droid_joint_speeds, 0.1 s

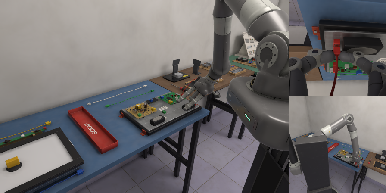R joints 76 57 -16 113 98 37 122, 139 -537 861, 32 -29 -90, 74 67 5, 7, tips 0 -18 157, 30 126 156, 0 12 159, -30 126 155. Torso joints 918. Base. Camera 441 544 1447, 0 -89 -46, -100 -1 3

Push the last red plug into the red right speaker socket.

[0.00, -0.01, 0.00, 0.03, 0.03, 0.01, -0.04, 1.00, 0.000, 0.000, 0.000, 0.000, 0.000, 0.000, 0.000, 0.000, 0.000, 0.000, 0.000, 0.000, 0.000, 0.000, 0.000, 0.00]
